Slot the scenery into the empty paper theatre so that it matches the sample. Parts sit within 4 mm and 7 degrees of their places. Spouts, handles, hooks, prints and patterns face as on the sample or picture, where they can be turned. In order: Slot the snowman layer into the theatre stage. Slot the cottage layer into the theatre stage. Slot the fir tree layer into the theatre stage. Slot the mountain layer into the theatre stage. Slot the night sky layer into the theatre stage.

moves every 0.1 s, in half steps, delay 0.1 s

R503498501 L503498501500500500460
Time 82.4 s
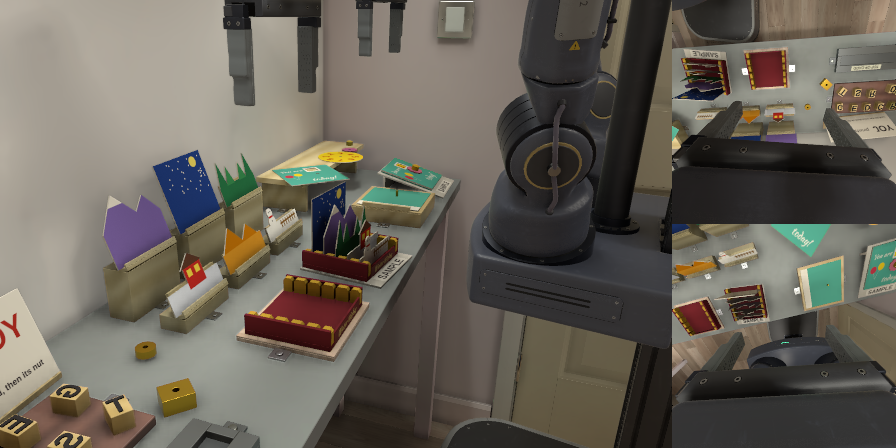C521 R521517506500600500549500587110e593461537 L486523408500600500452500413110e564460408

R506498506 L502500508500504500460
R512498514 L502504521500510500460
R520498530 L499510541500520500500
R529498546 L497514558500530500460
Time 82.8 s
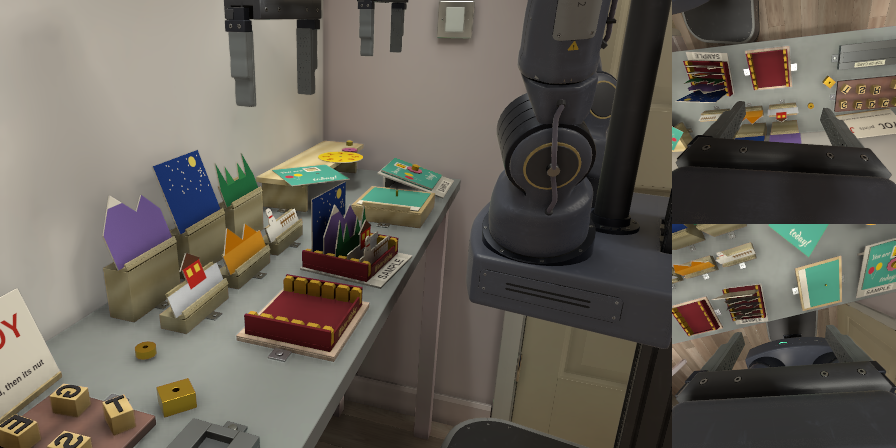C521 R522517508500600500549500587110e594461538 L485523411500600500447500415095e564460408

R531500549 L495518568500536500467
R529500546 L495518573501538502500
R521500532 L494518574501538502500
R514498518 L494518571500538500500
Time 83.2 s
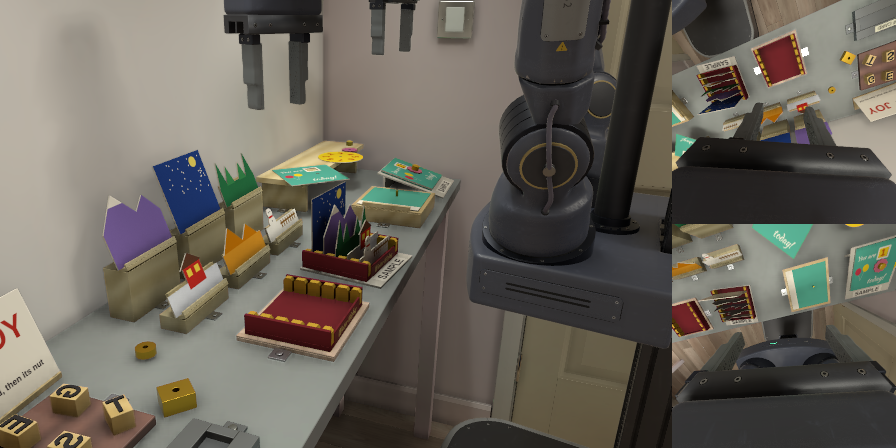C521 R527517518500600500549500587110e601460542 L484528425500600500427500432055e560460408

R508498507 L494520571500538500500
L494520571501538502500
L495518573501538502500
L495518573500538500500
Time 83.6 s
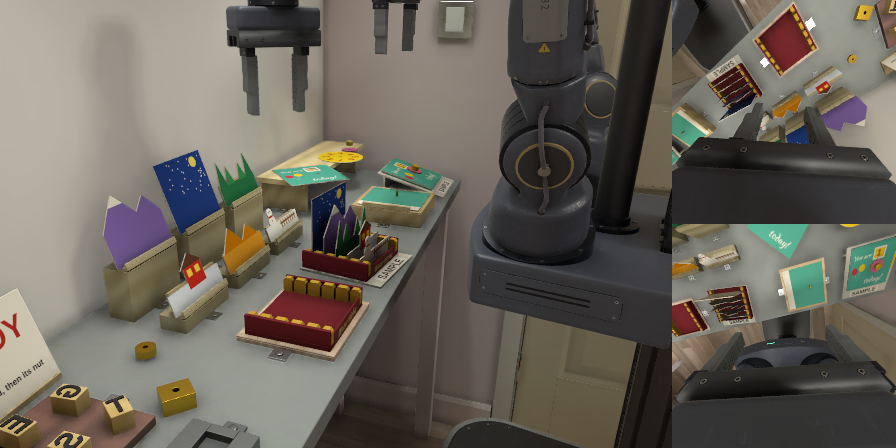C521 R528517519500600500549500587110e603460543 L482532441500600500410500456055e554461410

L493518572500538500500
L493518572501536502500
L494520574503538501500
L494522571500538500500
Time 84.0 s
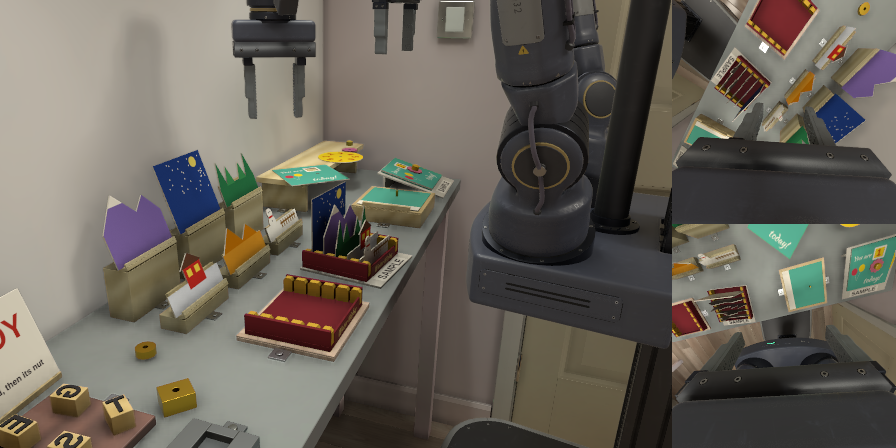C521 R528517519500600500549500587110e603460543 L480536456500600500402500482055e545462414

L494524571500538500500
L494530571500536500500
L494542571501536502500
L493558569501536502500
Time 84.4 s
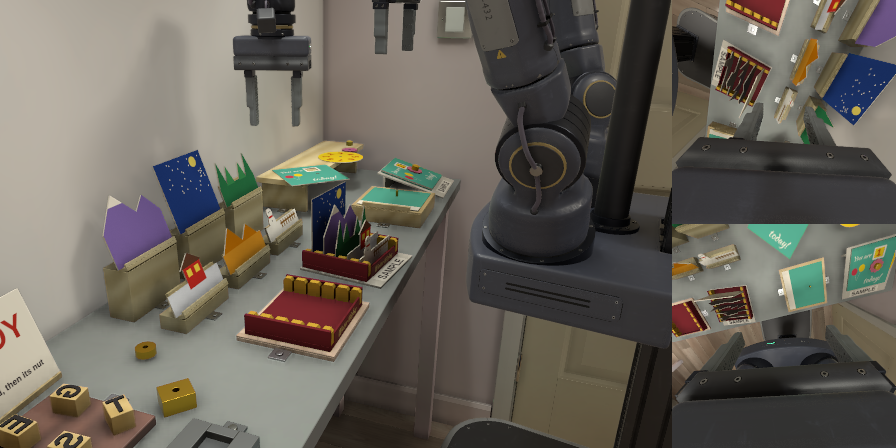C521 R528517519500600500549500587110e603460543 L478543471500600500400500510055e536464420

L496572561500532500500
L497584549500526500500
L499590532502518499500
L500594518503510501500
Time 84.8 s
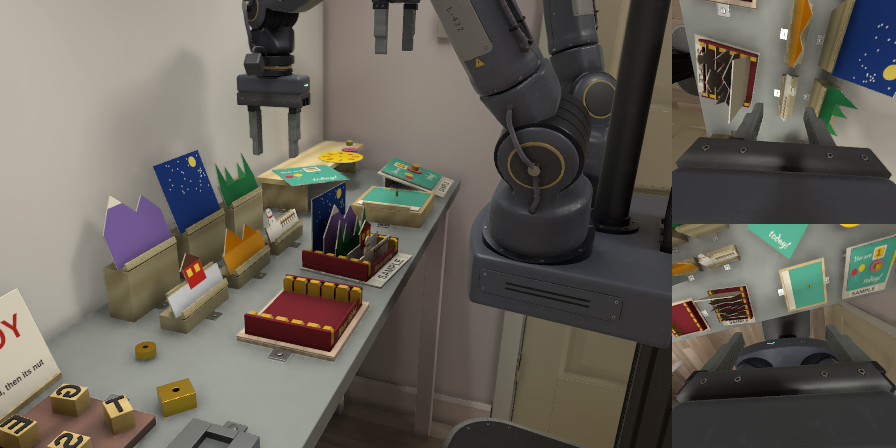C521 R528517519500600500549500587110e603460543 L476559484500600500405500531055e525470428

L501588506501504502500
L501570502
L503546501
L502524499
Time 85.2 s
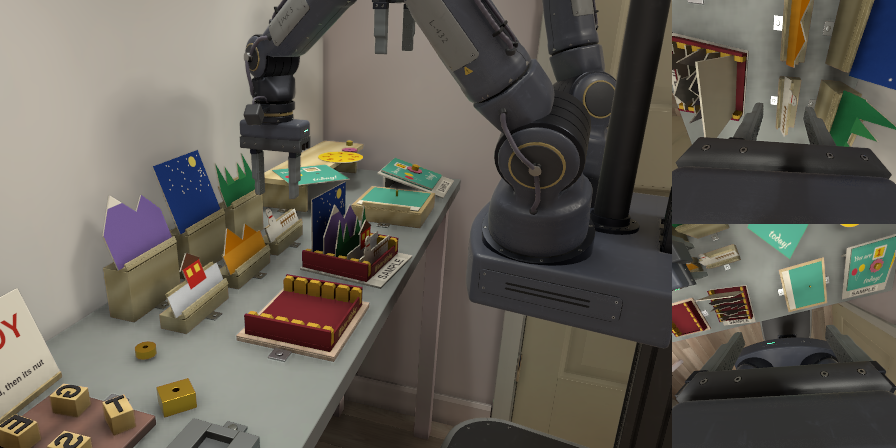C521 R528517519500600500549500587110e603460543 L476577485500600500406500534055e517475433

L502510499
hold
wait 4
R504498500 L504496500
hold
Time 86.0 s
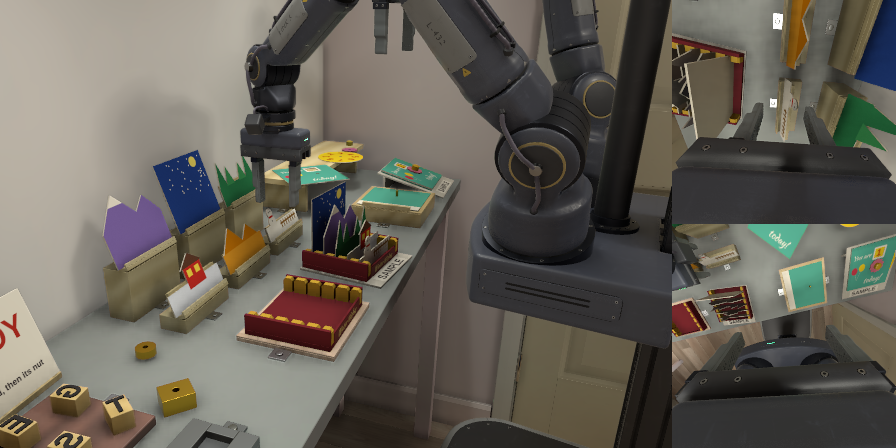C521 R528517519500600500549500587110e603460543 L476579485500600500406500534055e516476434

hold
hold
L500510500
L500524500
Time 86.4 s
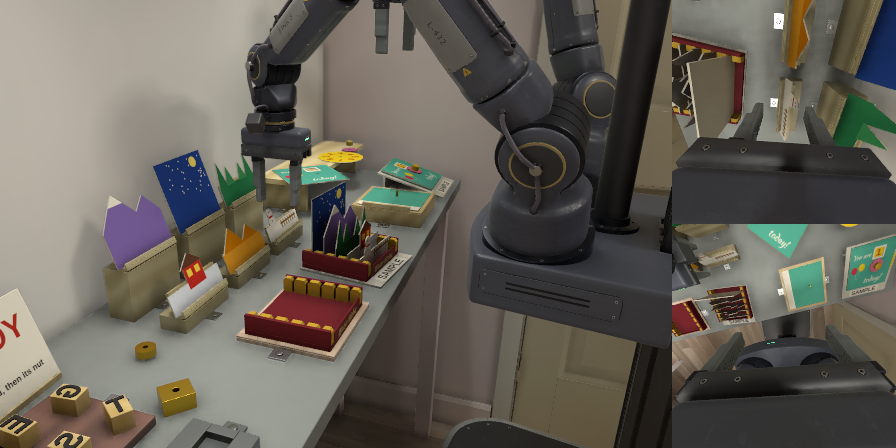C521 R529517519500600500549500587110e603460543 L476579485500600500406500534055e516476433

L502536499
L502538499500502500460
L500528500500502500460
L502514499500500500460
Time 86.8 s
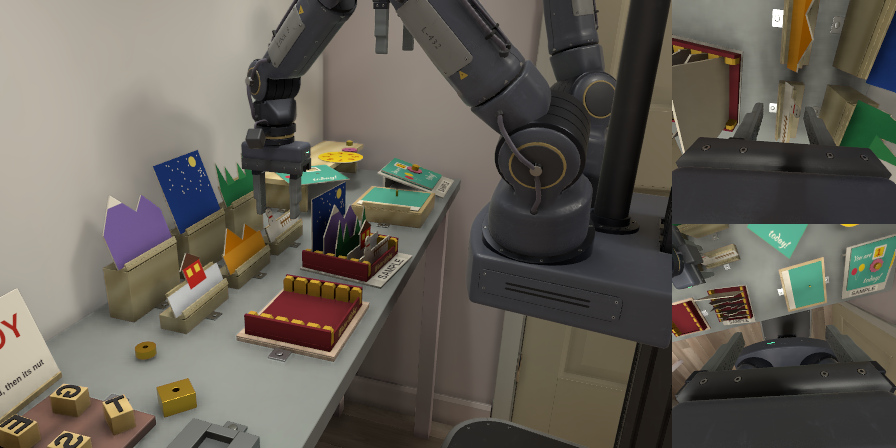C521 R529517519500600500549500587110e603460543 L476586485500600500406500535055e513478435

L502504499500498500460
L502500499500500500466
hold
hold
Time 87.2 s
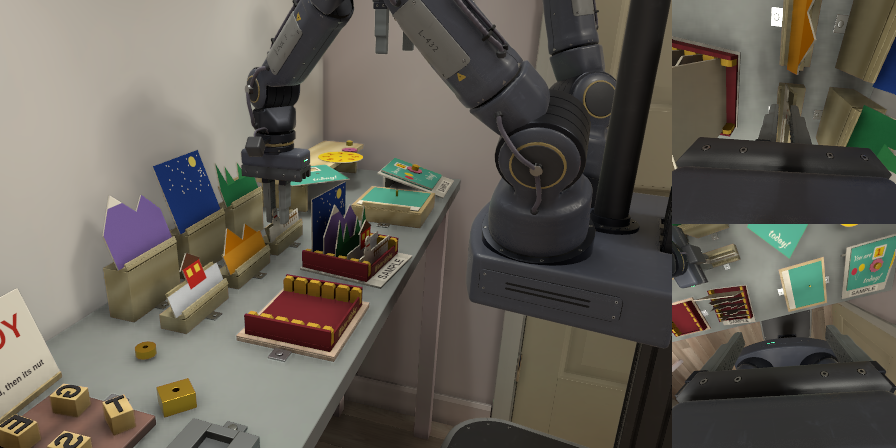C521 R529517519500600500549500587110e603460543 L476588485500600500406500535011e512479436

hold
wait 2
L503488501
L503472501
L503450501
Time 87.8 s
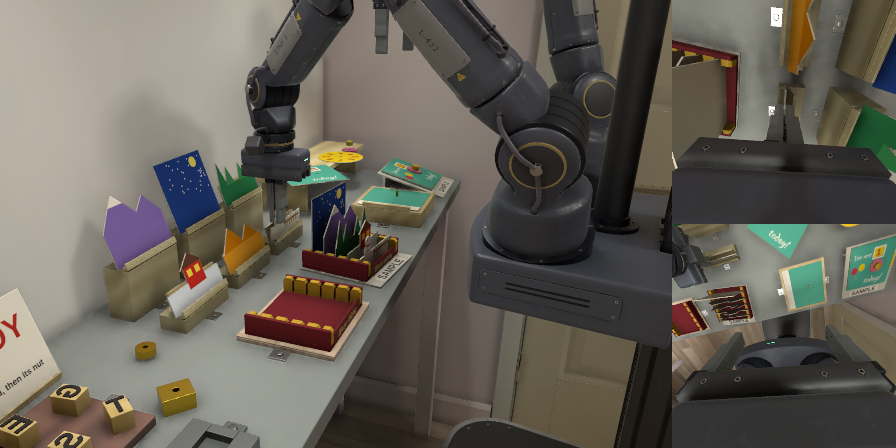C521 R529517519500600500549500587110e603460543 L476587485500600500406500535002e512479436

L502432499
L503424496
L504422491
L508426477
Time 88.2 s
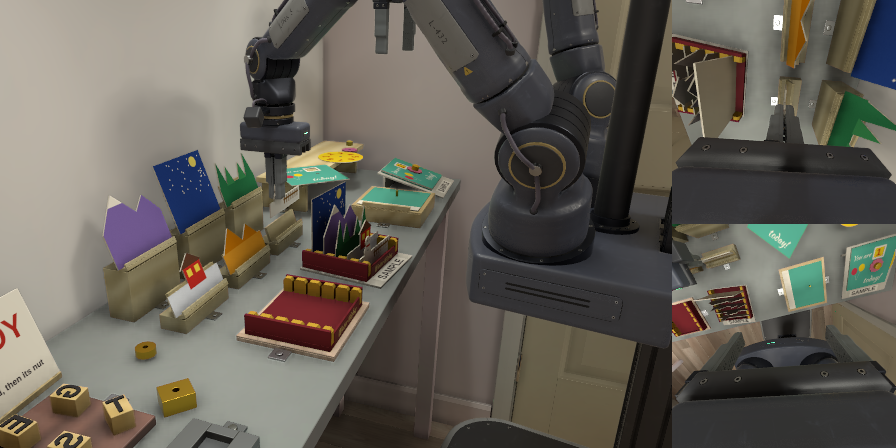C521 R529517519500600500549500587110e603460543 L476574485500600500406500535002e518474432

L514434463498500501500
L522448439
L527464418
L530480403497500499500
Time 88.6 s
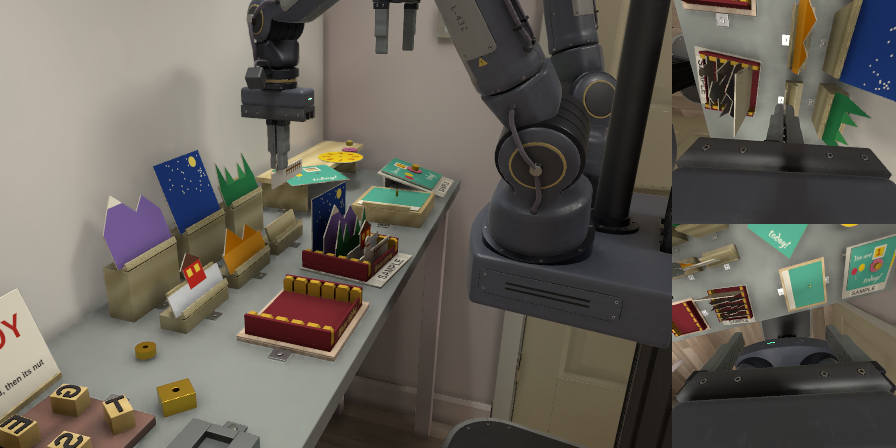C521 R529517519500600500549500587110e603460543 L479560477499600500406500535002e527468425

L531492400496500500500
L533498396
L533500399496500502500
L533500396
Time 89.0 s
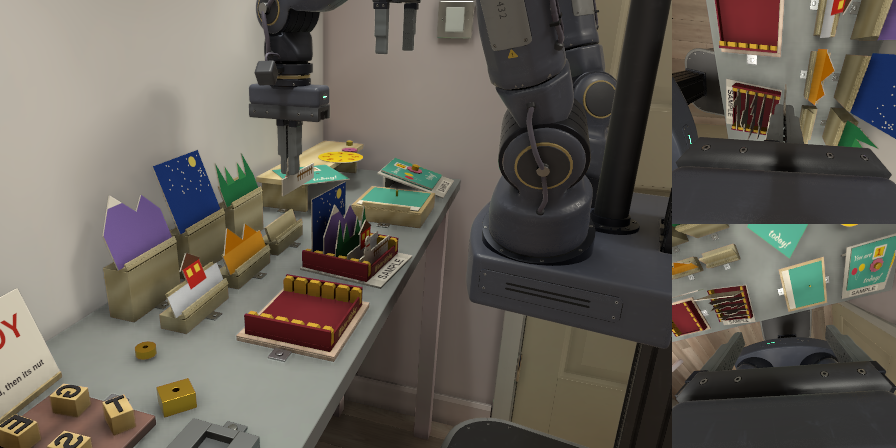C521 R529517519500600500549500587110e603460543 L485558456499600498406500535002e541463414

L533500396
L532498397496498500500
L532500397
L533508399496500502500
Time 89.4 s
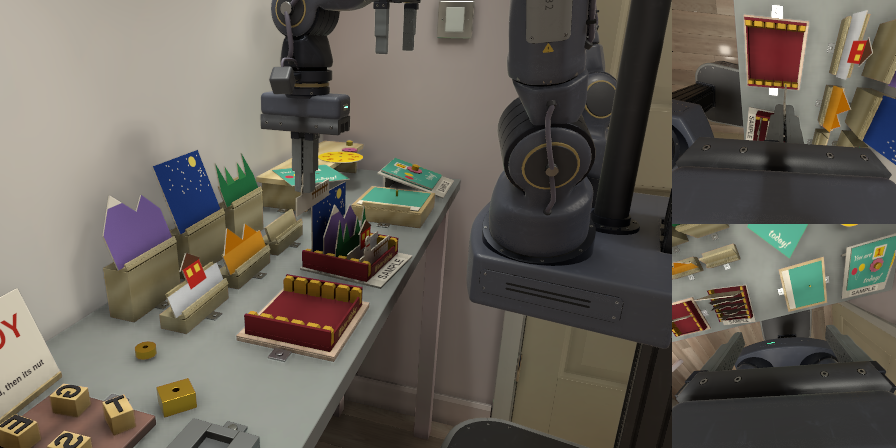C521 R529517519500600500549500587110e603460543 L492558434499600496406500535002e555461409

L531520404
L524538426
L518554445497500499500
L512566467
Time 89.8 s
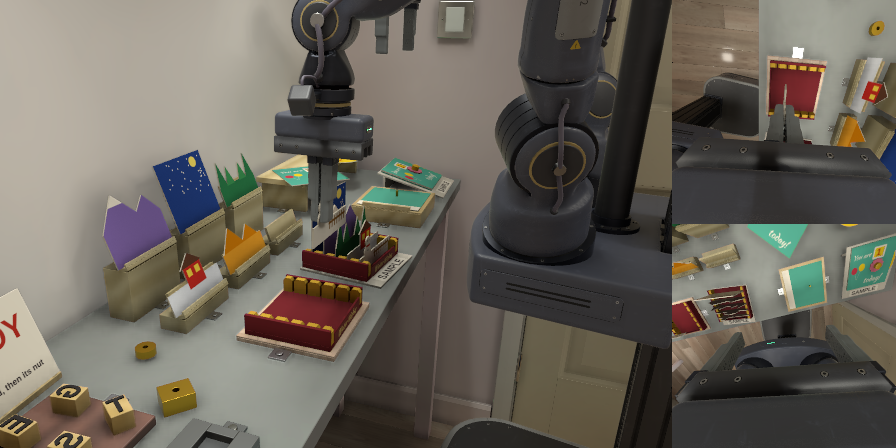C521 R529517519500600500549500587110e603460543 L498563414498600495406500534002e563460409

L509570482
L505564493
L504552498
L503532501
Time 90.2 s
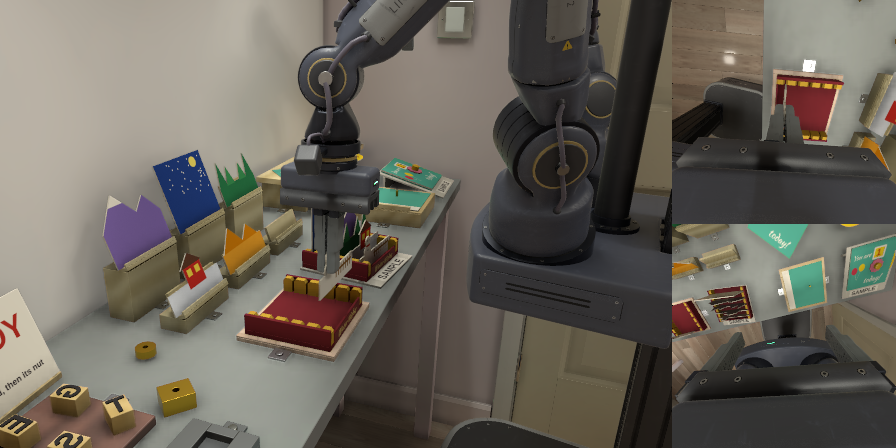C521 R528517519500600500549500587110e603460543 L500577409498600494406501535002e554461409

L503516501
hold
hold
hold
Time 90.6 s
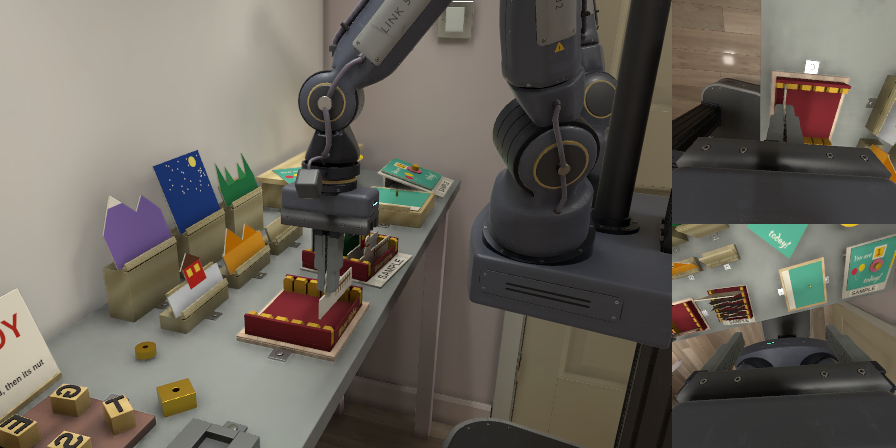C521 R529517519500600500549500587110e603460543 L500582409498600494406500535002e549462409

L501500502
L501506502
L504508503
L505508504
L505508504499500503500
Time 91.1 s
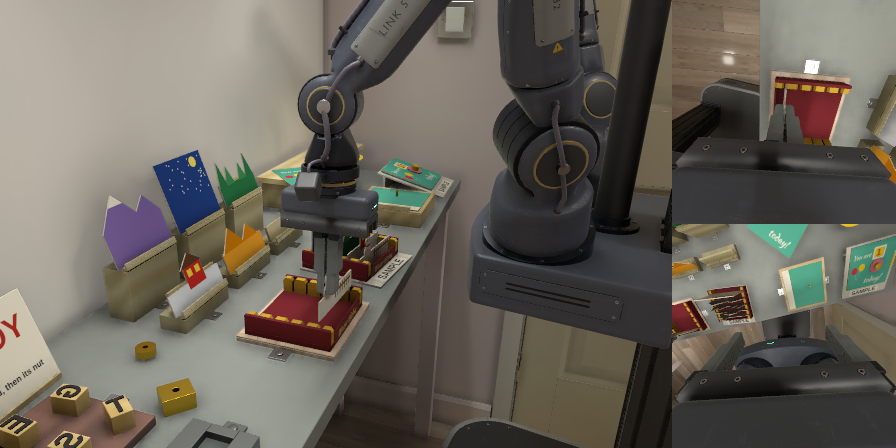C521 R528517519500600500549500587110e603460543 L500583410498600494406501535002e548463409

L505508504
L504508503500500500500
L503508501502500499500
L502510499504500498500
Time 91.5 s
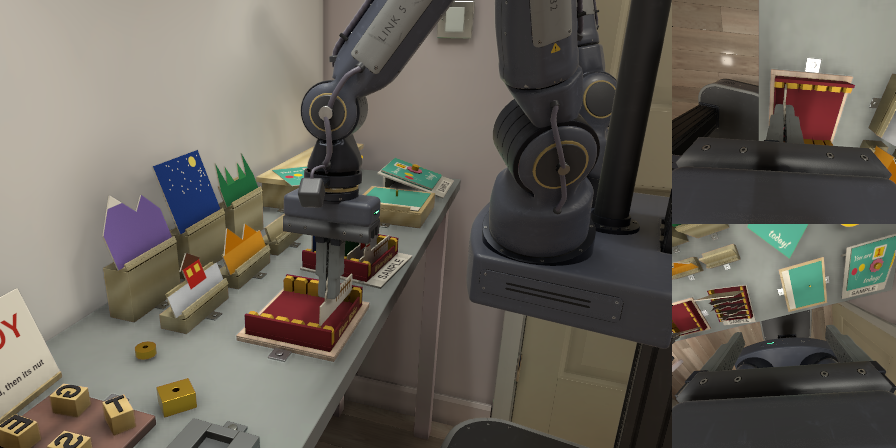C521 R529517519500600500549500587110e603460543 L500585410497600494406500535002e547463409

L501510497506500499500
L501508497506500499500
L501508497506500499500
L502508499504500498500
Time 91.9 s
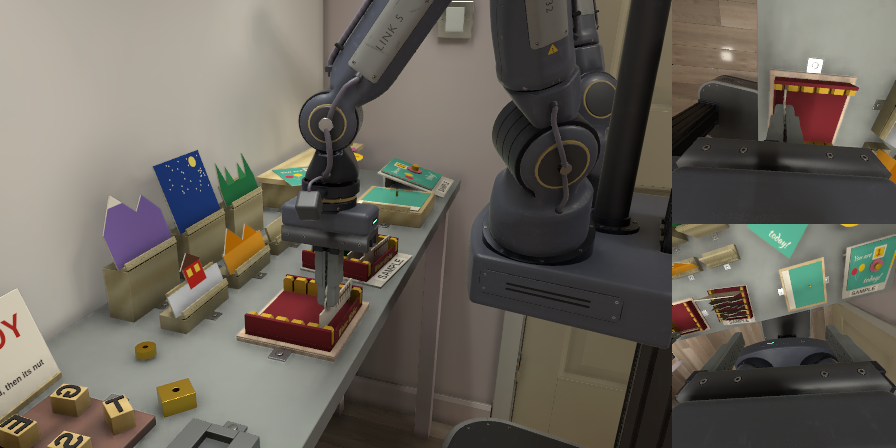C521 R528517519500600500549500587110e603460543 L500588410499600497406500535002e544464408

L502508499504500498500
L502508499
L502506499
L503504501500500500510
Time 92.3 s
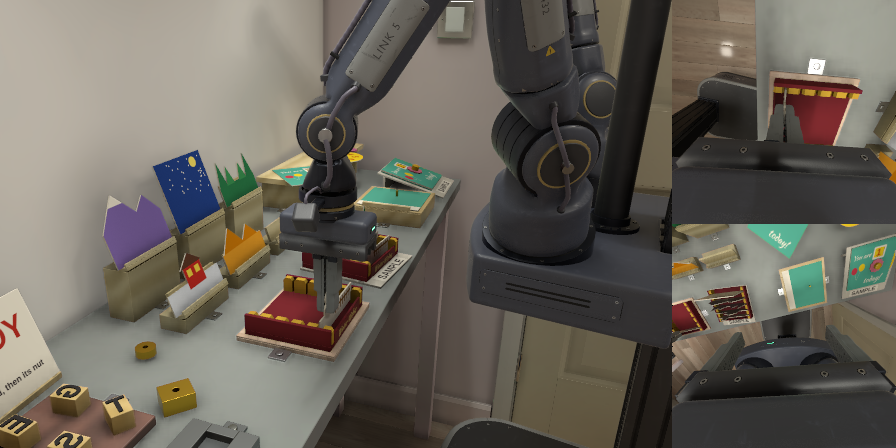C521 R528517519500600500549500587110e603460543 L499590410500600500406500535002e542465408

L503500501500500500509
hold
L503498501
hold
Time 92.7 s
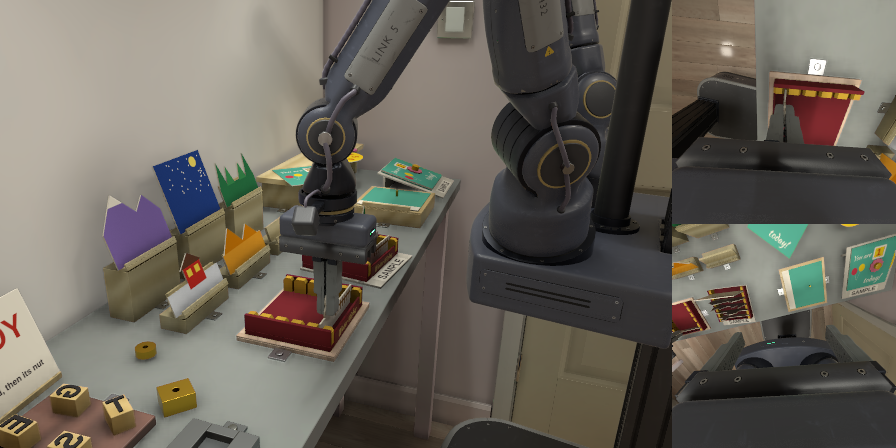C521 R529517519500600500549500587110e603460543 L500591410500600500406500535002e541465408

hold
hold
hold
L503486501
L503472501
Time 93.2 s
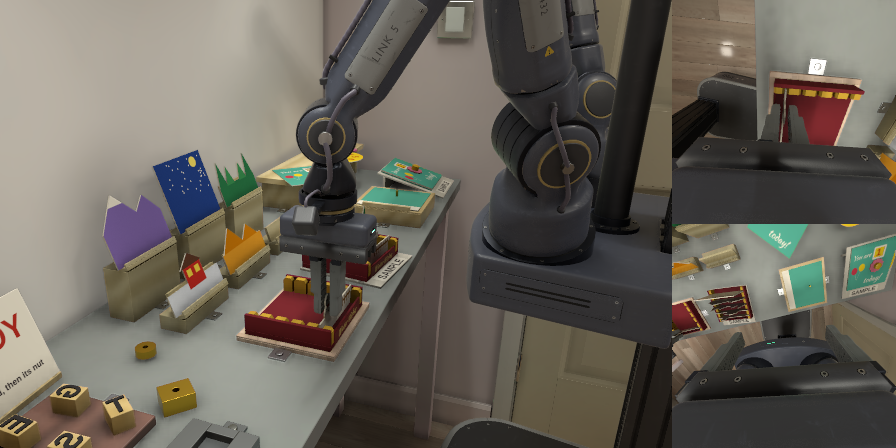C521 R528517519500600500549500587110e603460543 L500590410500600500406500535011e541465408

L498452501
L491436505
L477426512
L464430517500500500540
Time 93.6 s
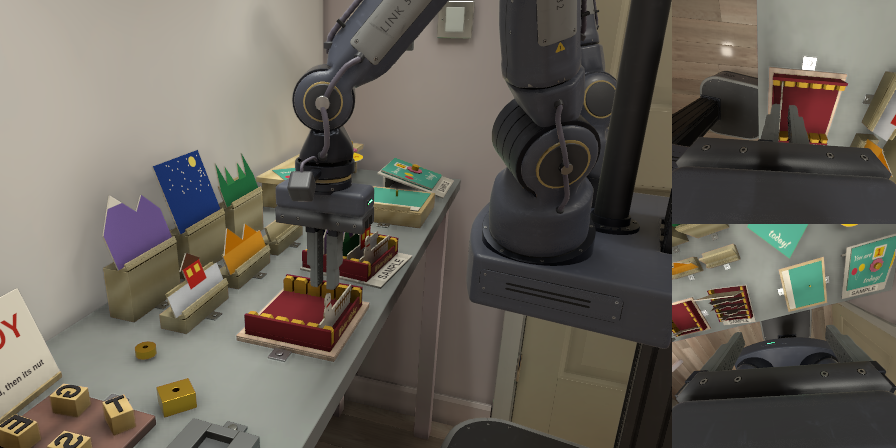C521 R529517519500600500549500587110e603460543 L498579410500600500406500535011e549462408

L442444526500500500540
L421458535500500500540
L410474539500500500540
L408484540500500500540
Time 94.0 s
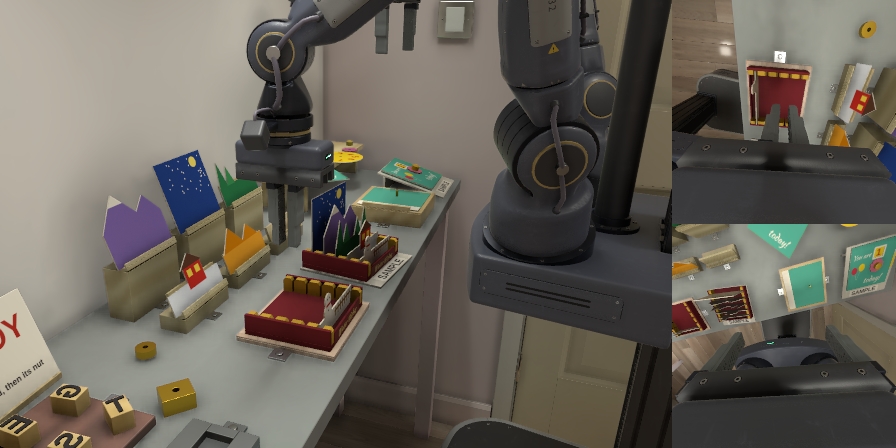C521 R529517519500600500549500587110e603460543 L484568416500600500406500535015e548463409

L406492541500500500540
L410498539501500502527
L419512536
L431526532
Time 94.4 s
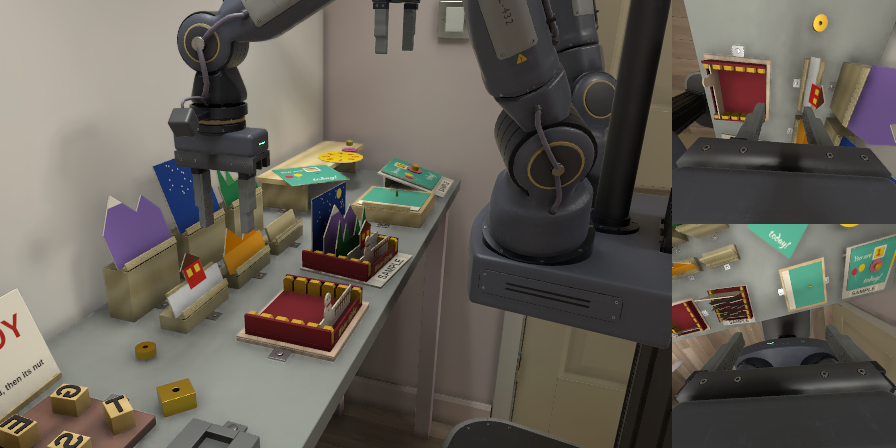C521 R528517519500600500549500587110e603460543 L464567424500600500406500535051e532468412

L457536521
L478536509
L495524503
L500512500
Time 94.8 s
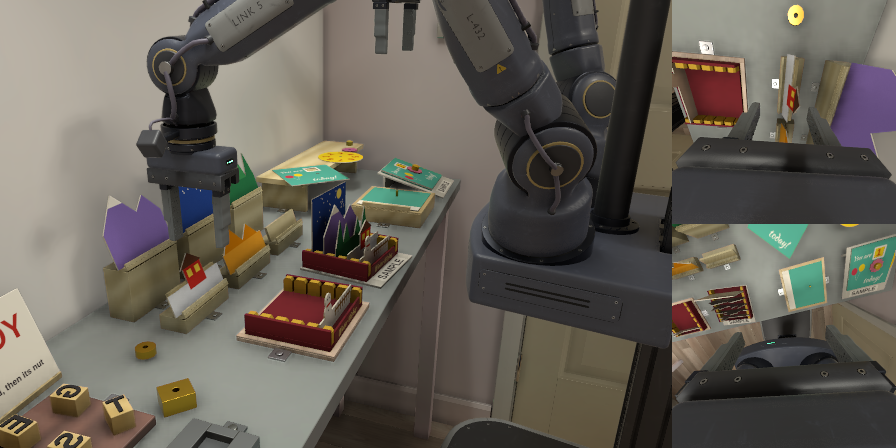C521 R528517519500600500549500587110e603460543 L455575428500600500406500535063e521475415

hold
hold
hold
L504510500
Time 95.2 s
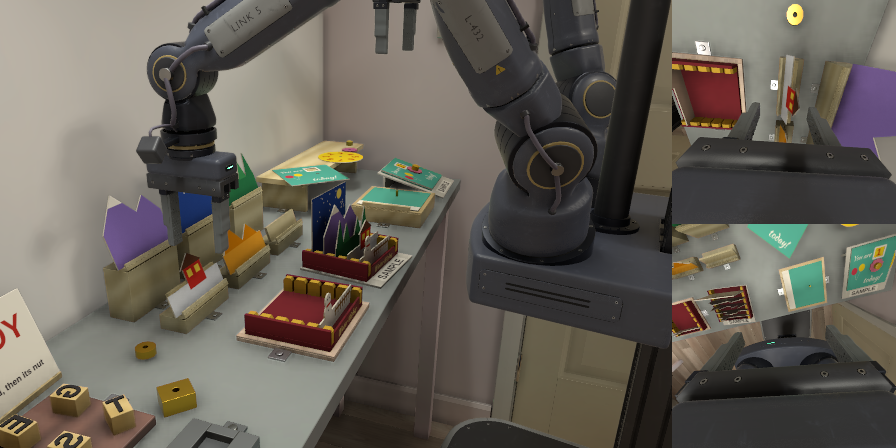C521 R529517519500600500549500587110e603460543 L455576428500600500406500535063e520475415

L505522502
L503534501
L503538501500500500460
L502528499498500501460
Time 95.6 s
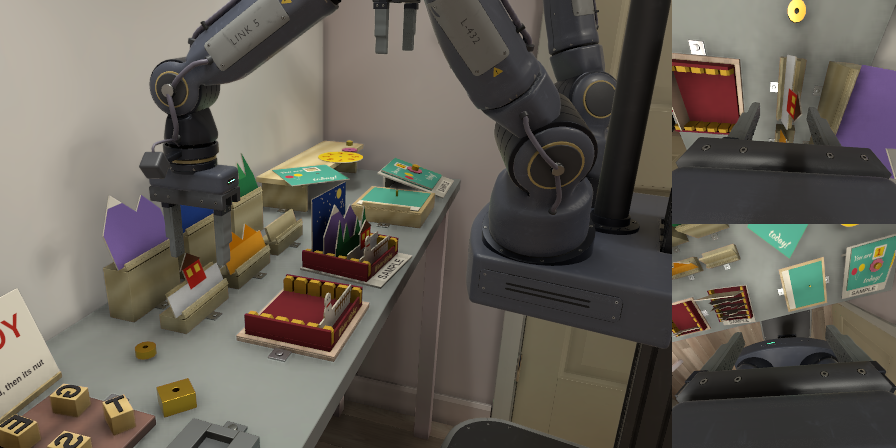C521 R529517519500600500549500587110e603460543 L455582428500600500406500535063e518477415

L502514499498500501460
L503504501500500500460
L503500501500500500460
L503496501500500500468
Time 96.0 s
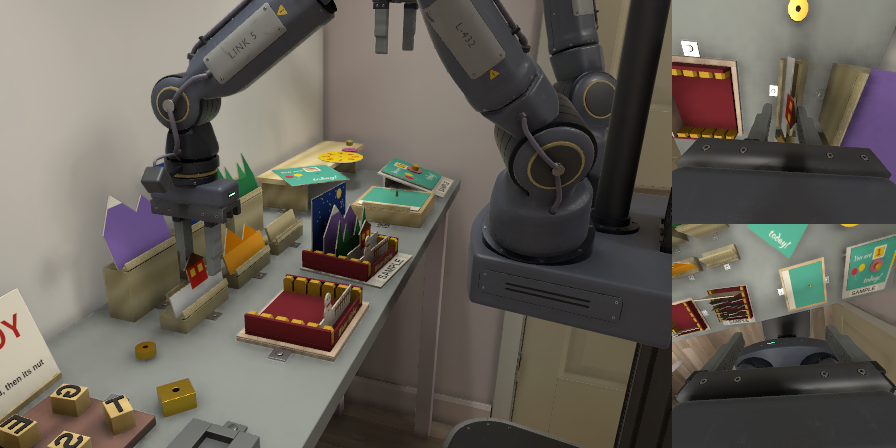C521 R529517519500600500549500587110e603460543 L455585428500600500406500535025e516478415

hold
hold
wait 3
L503488501
L504474500
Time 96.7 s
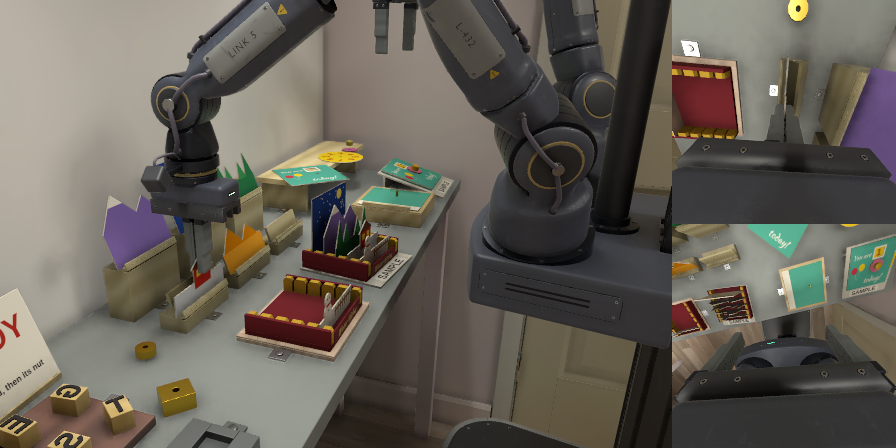C521 R529517519500600500549500587110e603460543 L455585428500600500406500535001e516478415

L515454499
L531442495502500499500
L556442491
L577456487504500498500
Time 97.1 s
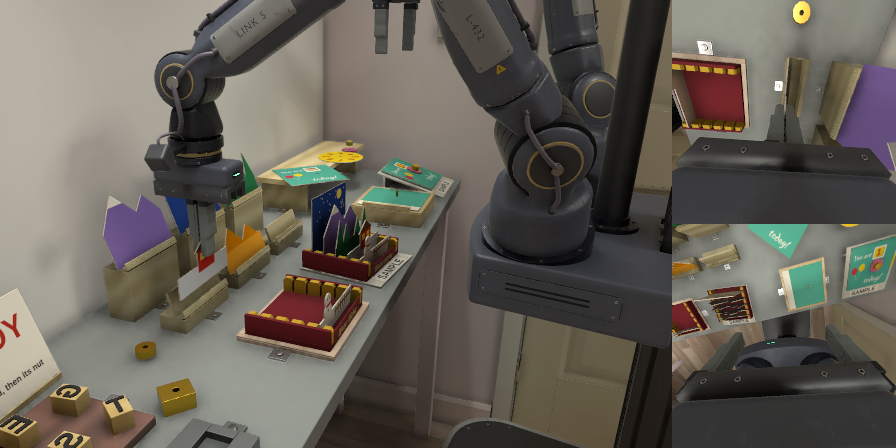C521 R528517519500600500549500587110e603460543 L458577427500600500406500535001e522474414

L591472484
L601484481504500498500
L605492481505500497500
L603500482505500497500
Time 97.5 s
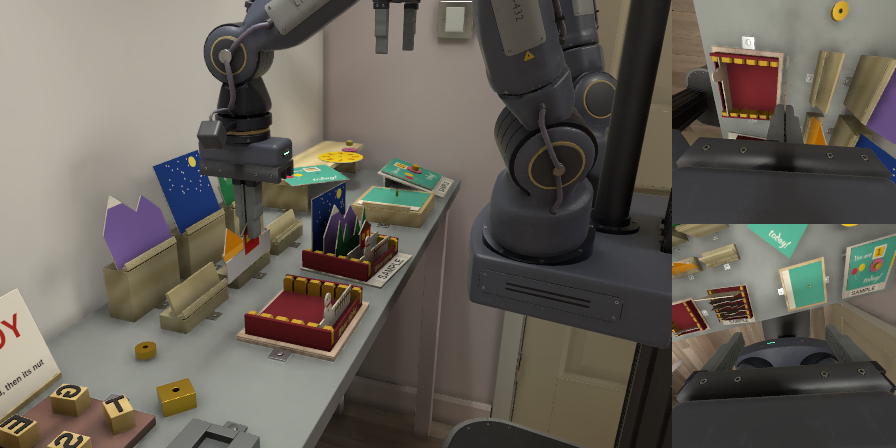C521 R529517519500600500549500587110e603460543 L476570424501600502406500535001e538466410

L588518483504500498500
L570534488504500498500
L545540492
L525538496
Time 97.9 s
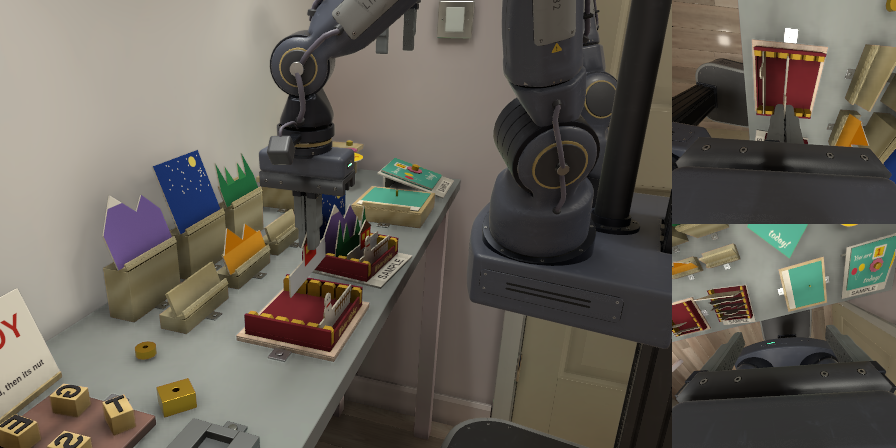C521 R529517519500600500549500587110e603460543 L495574421502600506406500535001e551462409

L511528499
L504512500
L502502499
hold
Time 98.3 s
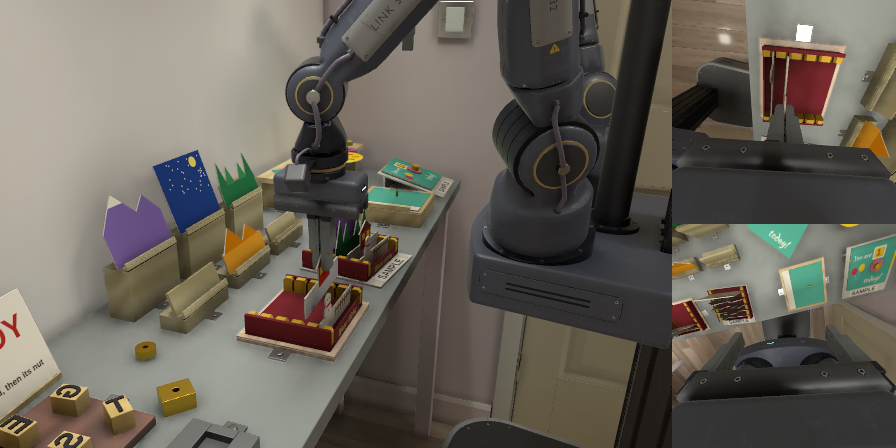C521 R528517519500600500549500587110e603460543 L498580420502600506406500535001e548463409

hold
hold
L501502502
L501506502
L502508499
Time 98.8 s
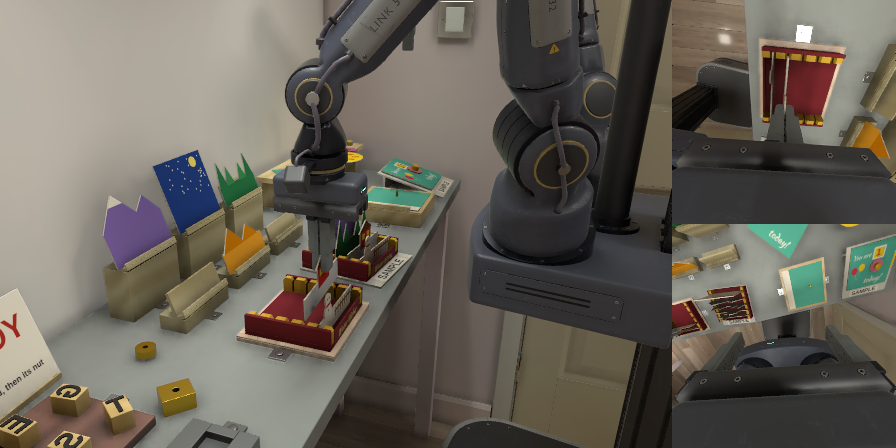C521 R529517519500600500549500587110e603460543 L498580420502600506406500535001e548463409

L501508497
L503506496
L501506497
L501508497
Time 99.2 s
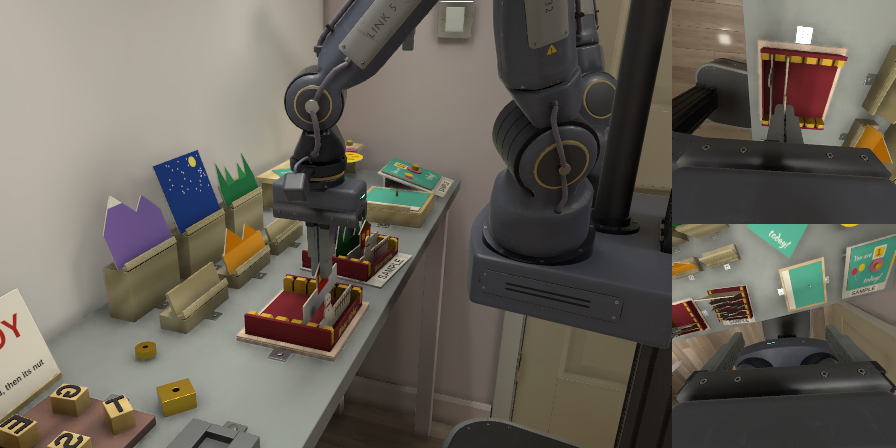C521 R529517519500600500549500587110e603460543 L497582420502600506406500535001e546463409

L502508499498500501500
L503508501496500502500
L504510503495500503500
L503510505493500504500
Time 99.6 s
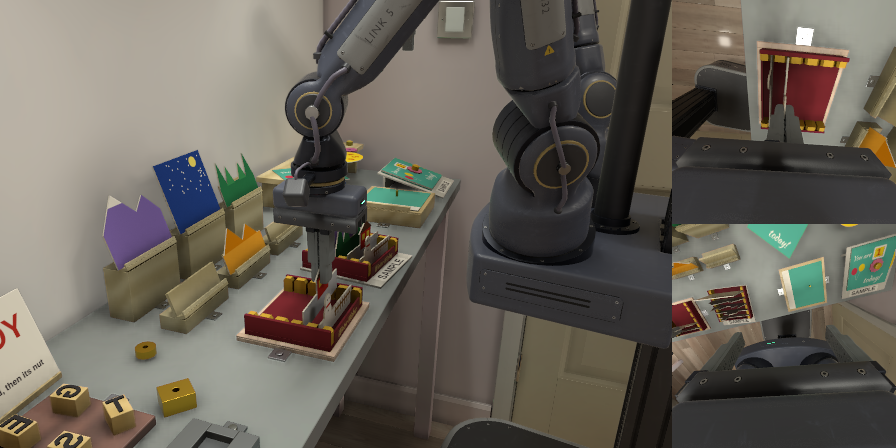C521 R529517519500600500549500587110e603460543 L497584420502600505406500535001e544464409

L503508505493500504500
L504508503
L503508501496500502500
L503508501
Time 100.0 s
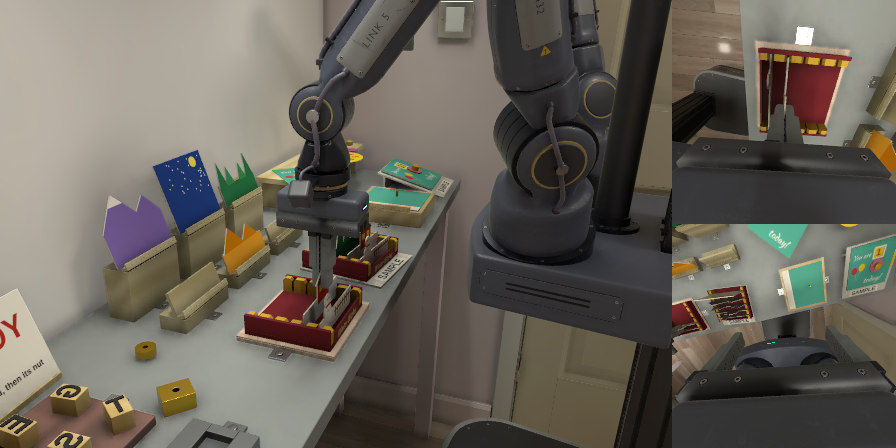C521 R529517519500600500549500587110e603460543 L498587420500600501406500535001e543464409

L503504501
L503500501500500500510
L503498501500500500509
hold
hold
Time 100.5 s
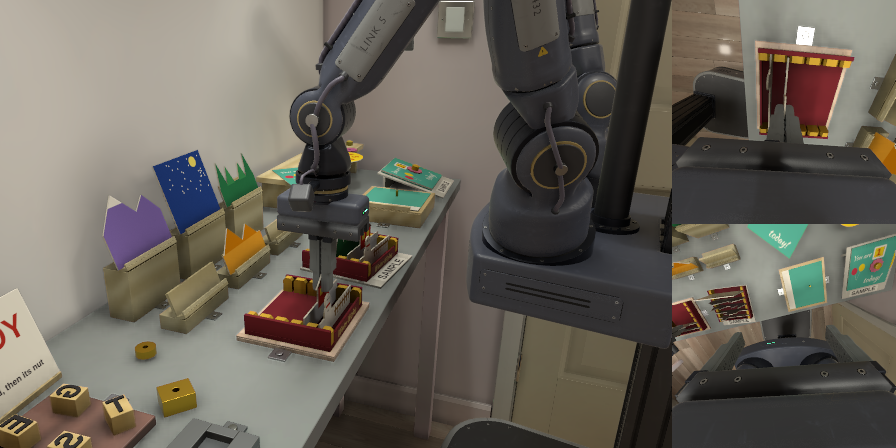C521 R529517519500600500549500587110e603460543 L498588420500600500406500535001e541465410

hold
hold
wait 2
L502486499
L503472501
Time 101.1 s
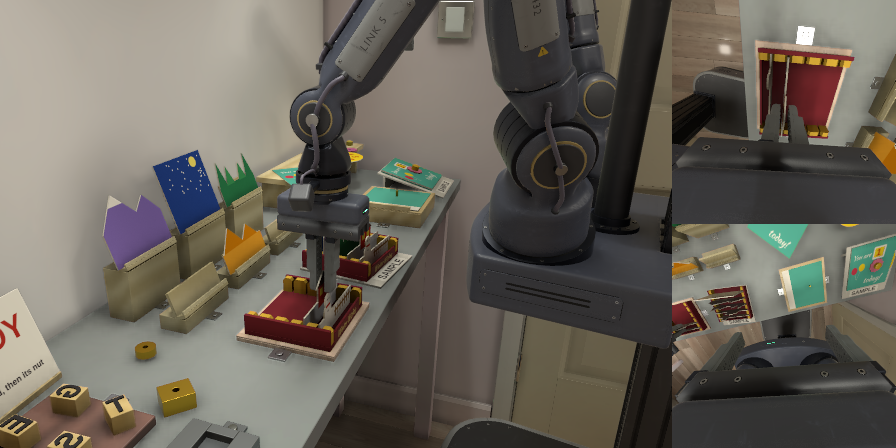C521 R529517519500600500549500587110e603460543 L498588420500600500406500535010e541465410

L500448504
L497430511
L490424523
L480428540500500500540
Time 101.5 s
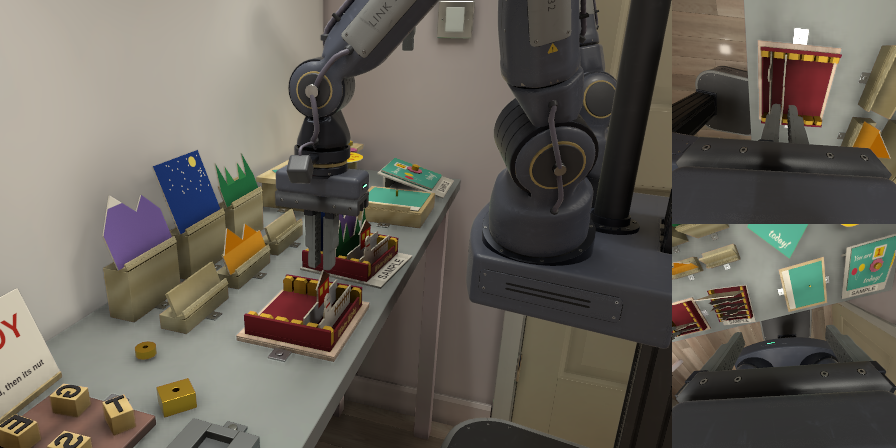C521 R529517519500600500549500587110e603460543 L497578421499600500406500535010e550462409

L469438562500500500540
L460452578500500500540
L455466587500500500540
L454476592500500500540
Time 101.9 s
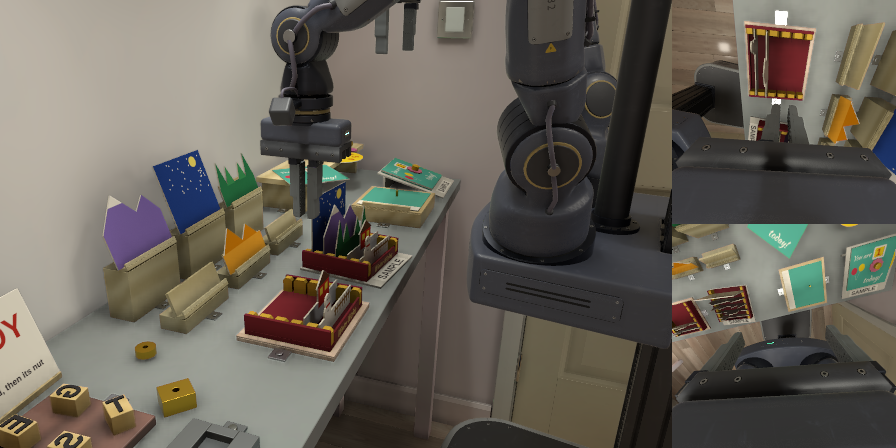C521 R529517519500600500549500587110e603460543 L490564433499600499406500535010e551461410

L453480595502500499540
L452482593502500499529
L452480593
L452480593
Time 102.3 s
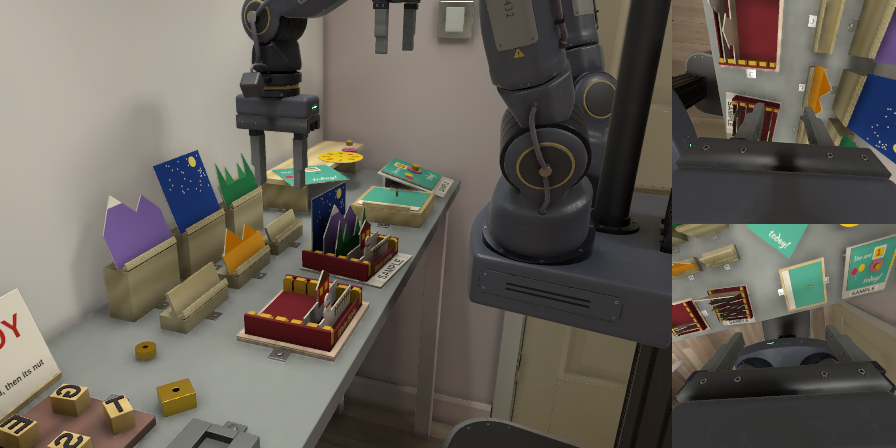C521 R528517519500600500549500587110e603460543 L480560453500600500406500535060e538464416

L451480596e436528545
L452482593
L452482593
L454486592
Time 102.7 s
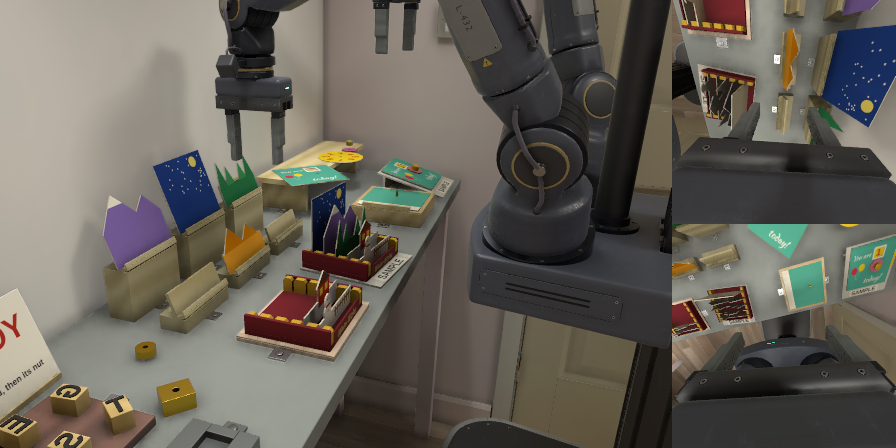C521 R529517519500600500549500587110e603460543 L469556473501600500406501535063e524470425

L455500587
L462518574
L476530549
L489536526
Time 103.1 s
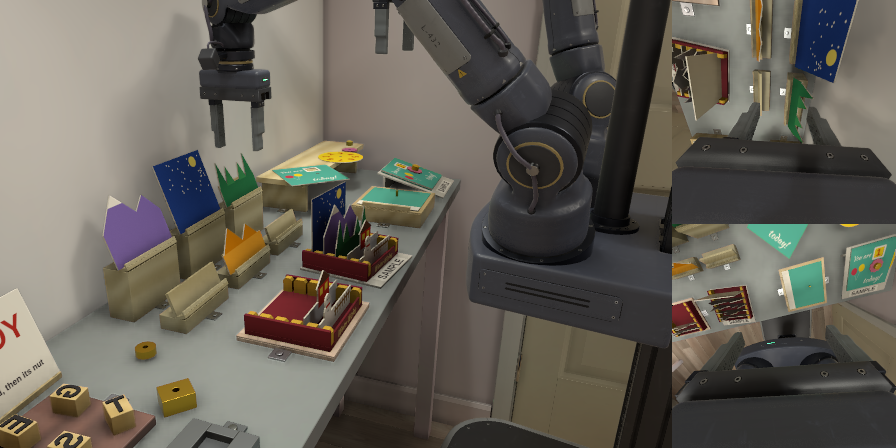C521 R529517519500600500549500587110e603460543 L459556491501600500406501535063e513478439

L497526506
L500514500
hold
hold
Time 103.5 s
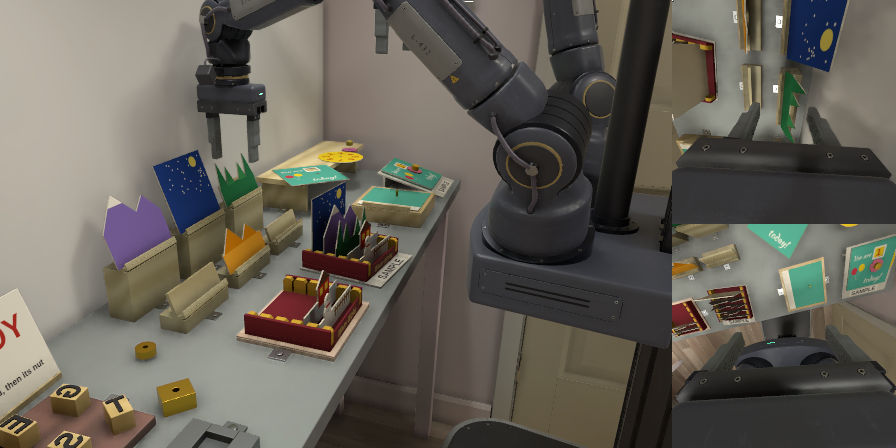C521 R529517519500600500549500587110e603460543 L457562495500600500406500535063e511481442

hold
L503512501
L503524501
L502536499
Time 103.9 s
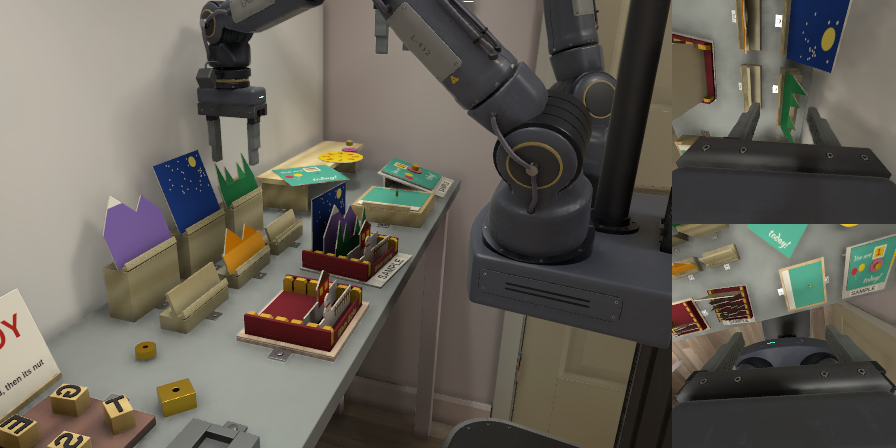C521 R529517519500600500549500587110e603460543 L457564495500600500406500535063e510482442

L502538499500498500460
L502528499500498500460
L503514501500500500460
L503506501
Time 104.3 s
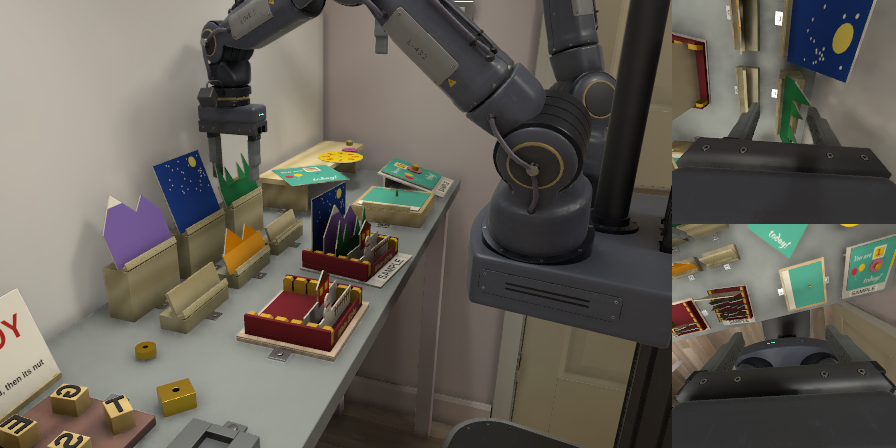C521 R529517519500600500549500587110e603460543 L457571495500600500406500534062e508484443

L503500501501500502460
L502498499501500502460
hold
hold
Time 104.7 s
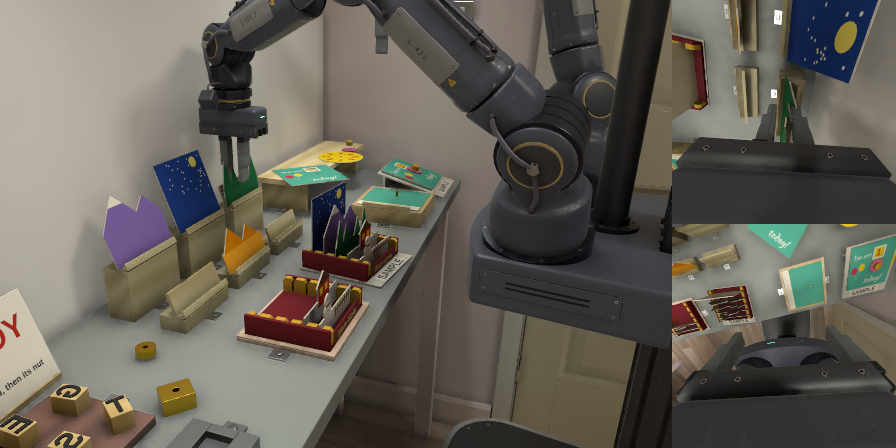C521 R529517519500600500549500587110e603460543 L457571495500600500406500534012e508484443

hold
hold
hold
L502484499
L504468495
